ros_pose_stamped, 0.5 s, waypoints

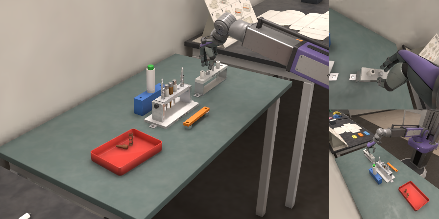R 786 -7 122, -3 -4 -100, 92 -40 -1, 25, tips 15 27 122, 23 68 123, 6 67 123, -9 31 78, -18 32 70. Base. Camera -222 1408 824, 58 -67 -47, -75 -66 0
pose: {position: {x: 0.7859, y: -0.0071, z: 0.1218}, orientation: {x: 0.837, y: 0.547, z: -0.023, w: 0.011}}
gripper: {position: 0.0251}
thumb: {thumb_x: 0.0148, thumb_y: 0.0273, thumb_z: 0.1221}
index: {index_x: 0.0233, index_y: 0.0675, index_z: 0.1227}
middle: {middle_x: 0.0061, middle_y: 0.0674, middle_z: 0.1232}
ring: {ring_x: -0.0086, ring_y: 0.0315, ring_z: 0.0784}
little: {little_x: -0.0179, little_y: 0.0320, little_z: 0.0698}
base: {forward: 0.0000, left: 0.0000, turn_left: 0.000}

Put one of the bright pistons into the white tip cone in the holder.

pose: {position: {x: 0.7963, y: -0.0289, z: 0.0833}, orientation: {x: 0.837, y: 0.547, z: -0.023, w: 0.014}}
thumb: {thumb_x: 0.0146, thumb_y: 0.0274, thumb_z: 0.1221}
middle: {middle_x: 0.0061, middle_y: 0.0673, middle_z: 0.1232}
ring: {ring_x: -0.0086, ring_y: 0.0309, ring_z: 0.0777}
little: {little_x: -0.0178, little_y: 0.0320, little_z: 0.0700}
base: {forward: 0.0001, left: -0.0001, turn_left: 0.000}
